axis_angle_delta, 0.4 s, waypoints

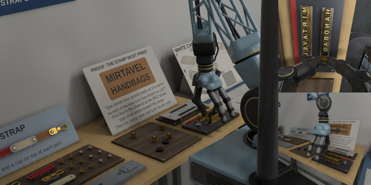R 515 -260 62, -5 0 -100, -99 -10 5, 7, tips 0 -17 175, 30 95 176, 0 13 177, -30 95 176. Base. Camera -606 1072 809, 71 -61 -35, -67 -74 -6

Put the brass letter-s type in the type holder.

position: -0.3 -0.5 0.0; rotation: -0.31 0.24 -0.92 1.1; gripper: 0.0; thumb: 0.0 1.0 -0.4; index: 0.0 0.0 0.0; middle: 0.0 -1.6 -0.7; ring: 0.0 -0.1 0.0
base: 0.0 0.0 0.0
